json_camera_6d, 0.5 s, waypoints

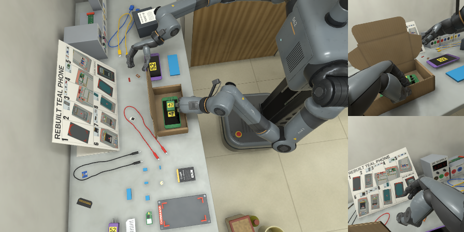R -163 -221 949, -23 94 24, -95 -27 14, 48, tips 17 15 123, 26 79 125, 6 79 125, -16 80 121. L 41 -64 959, -18 -7 98, 98 -8 17, 0, tips 17 -38 123, 24 -51 125, 6 -51 123, -13 -50 121. Base. Camera 1792, -4 -34 -94
{"right": {"position": [-0.163, -0.221, 0.949], "rotation": [-0.195, 0.195, -0.961, -0.954, -0.267, 0.139], "gripper": 0.048, "thumb": [0.017, 0.015, 0.123], "index": [0.026, 0.079, 0.125], "middle": [0.006, 0.079, 0.125], "ring": [-0.016, 0.080, 0.121]}, "left": {"position": [0.041, -0.064, 0.959], "rotation": [-0.069, -0.994, -0.087, 0.982, -0.083, 0.169], "gripper": 0.000, "thumb": [0.017, -0.038, 0.123], "index": [0.024, -0.051, 0.125], "middle": [0.006, -0.051, 0.123], "ring": [-0.013, -0.050, 0.121]}, "base": [0.000, 0.000, 0.000]}

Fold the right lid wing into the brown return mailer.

{"right": {"position": [-0.155, -0.205, 0.944], "rotation": [-0.196, 0.196, -0.961, -0.954, -0.267, 0.140], "gripper": 0.048, "thumb": [0.017, 0.014, 0.124], "index": [0.027, 0.079, 0.125], "middle": [0.006, 0.080, 0.125], "ring": [-0.016, 0.079, 0.121]}, "left": {"position": [0.042, -0.062, 0.964], "rotation": [-0.074, -0.994, -0.086, 0.983, -0.087, 0.163], "gripper": 0.000, "thumb": [0.021, -0.065, 0.110], "index": [0.022, -0.032, 0.116], "middle": [0.006, -0.045, 0.120], "ring": [-0.013, -0.044, 0.118]}, "base": [0.000, 0.000, 0.000]}
